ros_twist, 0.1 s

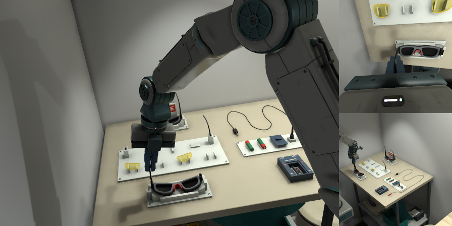R 465 337 114, 0 22 -98, 6 -97 -22, 5. Camera -210 304 621, 88 -5 -46, -11 -99 -11

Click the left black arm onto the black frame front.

twist: {linear: {x: -0.004, y: -0.001, z: -0.015}, angular: {x: 0.00, y: 0.00, z: -0.05}}
gripper: {position: 0.000}
